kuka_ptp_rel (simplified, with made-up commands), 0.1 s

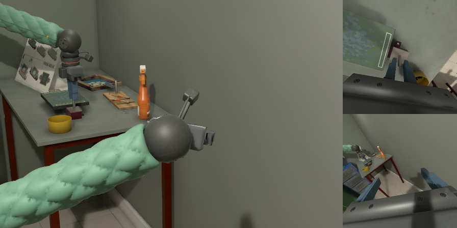R joints 19 26 4 91 93 -81 124, 817 -335 243, 34 90 -27, 91 -39 -13, 110. L joints 20 75 -43 110 -112 73 53, 584 542 86, 1 -1 -100, 38 -93 1, 19. Torso joints 757. Base. Camera 584 -1394 639, 18 93 -31, 98 -19 -1

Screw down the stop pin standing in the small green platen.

L: PTP_REL {A1 -0.82, A2 -0.14, A3 0.98, A4 -0.02, A5 0.06, A6 0.07, A7 11.36}
